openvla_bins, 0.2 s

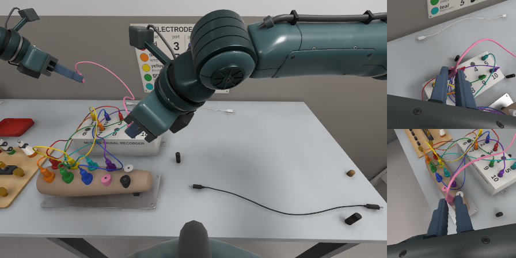R -106 -3 323, -65 38 66, 35 -62 70, 13. L -341 -152 505, 44 21 87, 76 43 -49, 13. Base. Head 0 42. Camera 483, 0 -74 -67

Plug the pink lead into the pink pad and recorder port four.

118 133 133 128 128 128 0 139 134 133 128 128 128 1 128 128 128 128 128
